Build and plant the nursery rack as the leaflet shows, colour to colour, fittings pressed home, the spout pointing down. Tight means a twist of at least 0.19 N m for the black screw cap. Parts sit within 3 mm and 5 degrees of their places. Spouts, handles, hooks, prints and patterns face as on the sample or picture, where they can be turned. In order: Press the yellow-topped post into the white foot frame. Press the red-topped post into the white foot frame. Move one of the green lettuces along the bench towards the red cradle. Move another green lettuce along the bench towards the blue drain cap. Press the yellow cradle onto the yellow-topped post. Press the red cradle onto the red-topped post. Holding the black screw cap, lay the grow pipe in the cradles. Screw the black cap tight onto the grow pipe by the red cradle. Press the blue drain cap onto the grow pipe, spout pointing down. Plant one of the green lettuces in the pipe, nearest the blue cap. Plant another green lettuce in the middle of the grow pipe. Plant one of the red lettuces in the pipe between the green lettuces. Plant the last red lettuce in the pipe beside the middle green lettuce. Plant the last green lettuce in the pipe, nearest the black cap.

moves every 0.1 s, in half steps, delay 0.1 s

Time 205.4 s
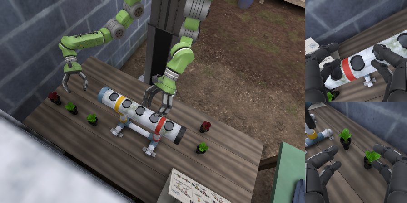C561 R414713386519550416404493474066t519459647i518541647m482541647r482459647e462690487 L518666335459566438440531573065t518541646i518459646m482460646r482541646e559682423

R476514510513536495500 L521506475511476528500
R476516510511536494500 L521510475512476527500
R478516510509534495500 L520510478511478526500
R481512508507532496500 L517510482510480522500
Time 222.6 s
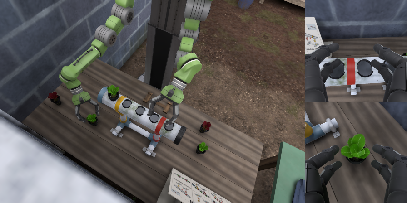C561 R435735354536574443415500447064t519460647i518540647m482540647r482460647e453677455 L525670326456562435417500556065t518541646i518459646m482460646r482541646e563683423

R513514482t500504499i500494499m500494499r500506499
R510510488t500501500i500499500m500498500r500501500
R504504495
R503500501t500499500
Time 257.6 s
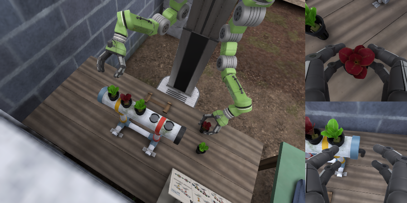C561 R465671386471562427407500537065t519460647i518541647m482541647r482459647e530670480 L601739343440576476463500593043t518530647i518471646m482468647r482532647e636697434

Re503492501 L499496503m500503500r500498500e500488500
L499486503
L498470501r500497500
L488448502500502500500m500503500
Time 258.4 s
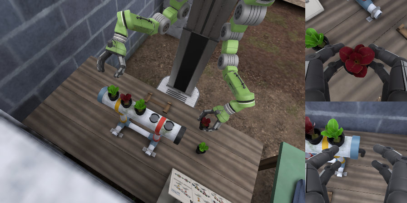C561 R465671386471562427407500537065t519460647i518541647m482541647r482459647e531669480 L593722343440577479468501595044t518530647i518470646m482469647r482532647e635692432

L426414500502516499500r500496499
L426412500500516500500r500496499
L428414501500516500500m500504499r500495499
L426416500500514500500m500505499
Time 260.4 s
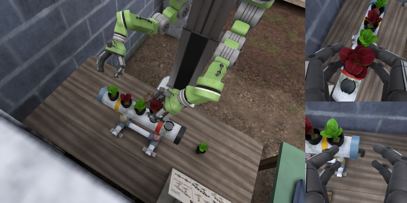C561 R465671386471562427407500537065t519460647i518541647m482541647r482459647e531669480 L518659332439579510517500599044t518530647i518470646m482469646r482531647e595636387

Lr500493499
Lm500507499
L503500501
L504500500
L504500500
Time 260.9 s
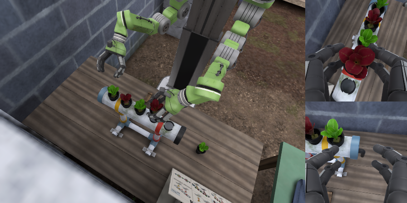C561 R465671386471562427407500537065t519460647i518541647m482541647r482459647e531669480 L518660332439578510516501599044t518530647i518470646m482469646r482531646e595637387

Lm500508499r500492499
hold
hold
L503504505
L504510507
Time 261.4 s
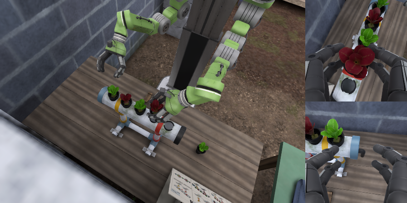C561 R465671386471562427407500537065t519460647i518541647m482541647r482459647e531669480 L518660331439578510516501599044t518530647i518470646m482469647r482531647e595637387

L503516510
L502518508
L503520505
L504518503
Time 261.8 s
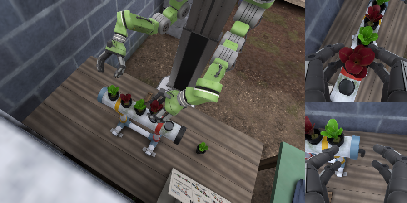C561 R465671386471562427407500537065t519460647i518541647m482541647r482459647e531669480 L518663332439578510516501599044t518530647i518470646m482469647r482531647e596640388

L503518501
L503516501m500509499r500491499
L504524503r500491498
L504530503
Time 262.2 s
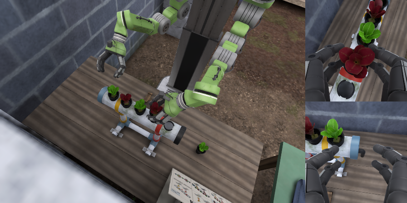C561 R465671386471562427407500537065t519460647i518541647m482541647r482459647e531669480 L519667332439578510516501599044t518530647i518470646m482469647r482531647e596643389

Re498498496 L503530501m500509498e501526497
L503526501e502520499
L503522501e503514501
L503514501e503506501
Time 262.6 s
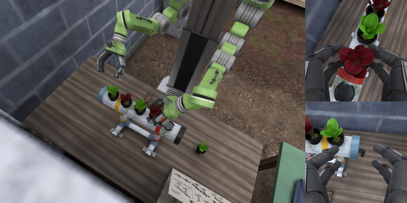C561 R465671386471562427407500537065t519460647i518541647m482541647r482459647e531669480 L519674332439578510516501599044t518530647i518470646m482469647r482530647e596647389

Re498500496 L504510503e501508497
L504504503t500502500i500497501m500507498r500494499
Lt500508500i500492501m500500499r500500499
L503500501i500493500m500499499r500501499
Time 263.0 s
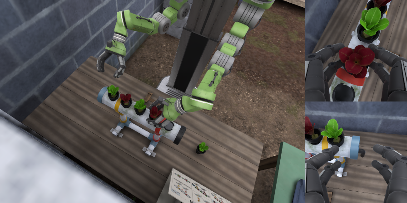C561 R465671386471562427407500537065t519460647i518541647m482541647r482459647e531669480 L519676332439578510516501599045t518531647i518469646m482469647r482531647e596649389

Lm500498499r500502499
Lm500497499r500502500
Li500499500m500496500r500503500
Lm500495501r500504501
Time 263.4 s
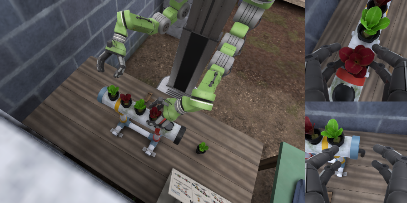C561 R465671386471562427407500537065t519460647i518541647m482541647r482459647e531669480 L519677332439578510516501599059t518538647i518463647m482467646r482533646e596649389

Lr500504501
hold
hold
hold
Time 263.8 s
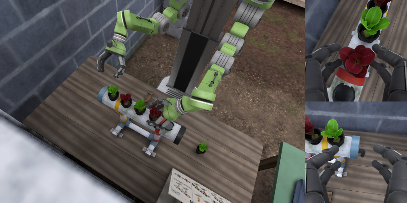C561 R465671386471562427407500537065t519460647i518541647m482541647r482459647e531669480 L519677332439578510516501599060t518538647i518462647m482463647r482537647e596649389

hold
L502496504
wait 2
L502498504
hold
L504498503t500502500i500497500m500497500r500503500
L512492501t500503500
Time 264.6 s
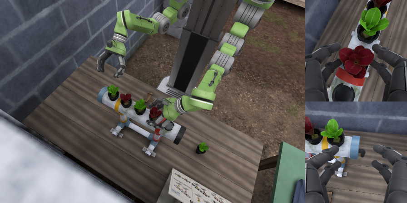C561 R465671386471562427407500537065t519460647i518541647m482541647r482459647e531669480 L519676332439578510516501599060t518538647i518462647m482462647r482538647e596649389

L524482499m500497500
L545468495
L564458494
L585460494499492503500r500501500
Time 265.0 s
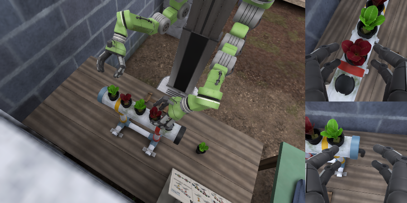C561 R465671386471562427407500537065t519460647i518541647m482541647r482459647e531669480 L525672331439578509516501599065t518541647i518460647m482460647r482540647e599648389

L598472498499484503500
L606496501497476504500
L606516501497470504500
Re498498496 L603538498498468505500e558574542
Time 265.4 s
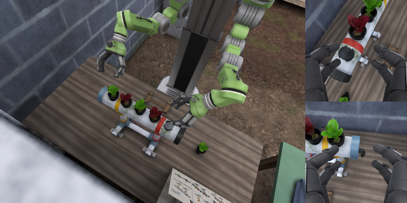C561 R465671386471562427407500537065t519460647i518541647m482541647r482459647e531669480 L545668330436577499503503600065t518541647i518460647m482459647r482541647e610653393

L596548498498468505500
L589562494499470507500
L584568492497470508500
L582572493497472508500
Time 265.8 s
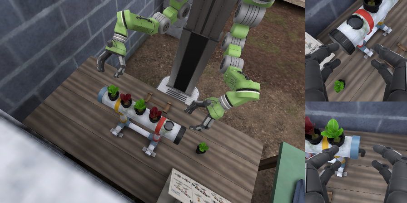C561 R465671386471562427407500537065t519460647i518541647m482541647r482459647e531669480 L564679328434573483480504598065t518541647i518460647m482459647r482541647e622668403

L579574495499474507500
L576576494499474507500
L576576494497474508500
L577576496497474508500
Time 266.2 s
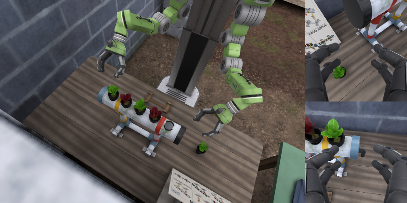C561 R465671386471562427407500537065t519460647i518541647m482541647r482459647e531669480 L581694326435569469461504592065t518541647i518460647m482459647r482541647e630681414

L577576496497474508500
L577576496497474508500
L575574497497476508500
L569568498497478508500
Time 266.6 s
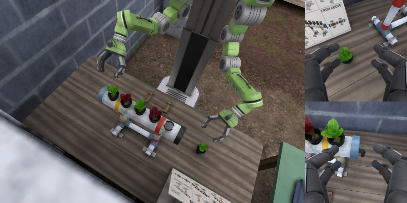C561 R465671386471562427407500537065t519460647i518541647m482541647r482459647e531669480 L597710325437565456444502583065t518541647i518460647m482459647r482541647e635690425

L560562498497480508500
L543544500497484506500
L528526501497490504500
L514510502
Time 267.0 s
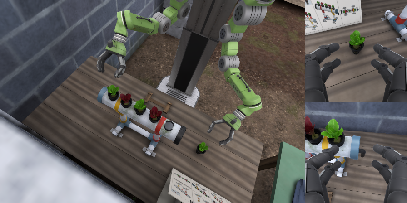C561 R465671386471562427407500537065t519460647i518541647m482541647r482459647e531669480 L608722324440560448434500576065t518541647i518460647m482459647r482541647e637695432

L504504503500498500500
hold
hold
hold
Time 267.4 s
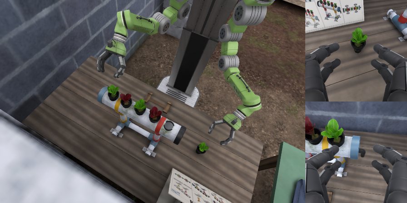C561 R465671386471562427407500537065t519460647i518541647m482541647r482459647e531669480 L609723324440560447433500575065t518541647i518460647m482459647r482541647e637695433

hold
L500498500
L498498501
L498498501
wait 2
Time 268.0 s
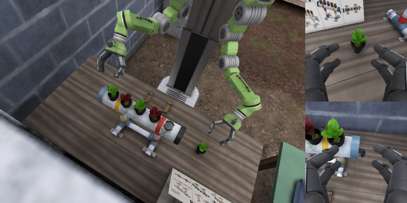C561 R465671386471562427407500537065t519460647i518541647m482541647r482459647e531669480 L609723324440560447433500575065t518541647i518460647m482459647r482541647e637695433

hold
L495502498502500499500
L485510492504500495500
L471522483507500492500
L461530477508500489500
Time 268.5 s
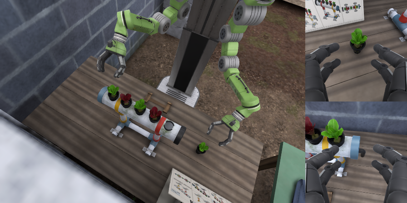C561 R465671386471562427407500537065t519460647i518541647m482541647r482459647e531669480 L607724322442563448433500575065t518541647i518460647m482459647r482541647e637695432

L458532472510500488500
L457532470511500487500t500499500i500501500m500501500r500499500
L459532469511500487500
L465530471510500488500
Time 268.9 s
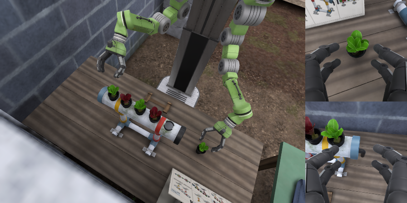C561 R465671385471562427407500537065t519460647i518541647m482541647r482459647e531669480 L598732316447571454434500575065t518541647i518460647m482459647r482541647e634693424

L471526475507498492500
L476520481503498494500
L482516487503500496500t500496499i500506499m500506499r500494499
L486510491t500498500i500501500m500502500r500498500
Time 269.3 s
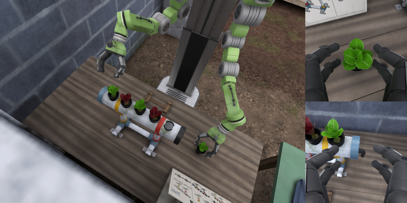C561 R465671385471562427407500537065t519460647i518541647m482541647r482459647e531669480 L592738311452576457433500574064t518540647i518460647m482460647r482540647e631691415

L494504497t500496500i500506500m500505500r500495500
Lt500501500i500498500m500498500r500502500
hold
L501498502t500497500i500503500m500503500r500497500
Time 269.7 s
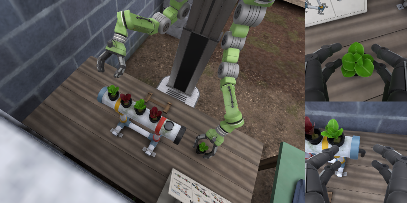C561 R465671386471562427407500537065t519460647i518541647m482541647r482459647e531669480 L591739310452577457433500575058t518537647i518464646m482463646r482537647e630690413

Lt500495500m500505500r500495500
hold
Lt500495500i500505500m500505500r500495500
Li500505499m500505499r500495499
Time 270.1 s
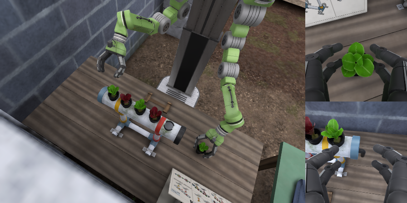C561 R465671386471562427407500537065t519460647i518541647m482541647r482459647e531669480 L591739310452577457433500575051t518533647i518467647m482467646r482533647e630690413

Lt500498500i500502500m500502500r500498500
Lt500498500i500503500m500503500r500496500
Lt501500500i500500501m500502500r500498500
hold
Li500499500m500503500
Lr500497500
L501496502t499500500
L501488502m500504500r500497499
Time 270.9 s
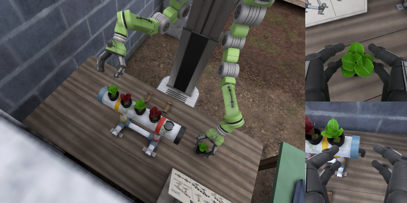C561 R465671386471562427407500537065t519460647i518541647m482541647r482459647e531669480 L591739310452577457433500575044t519530647i518470647m482468647r482532647e630690413

L499472503
L496448502500504500500r500496499
L489426501500508500500m500504499
L479408499499514498500
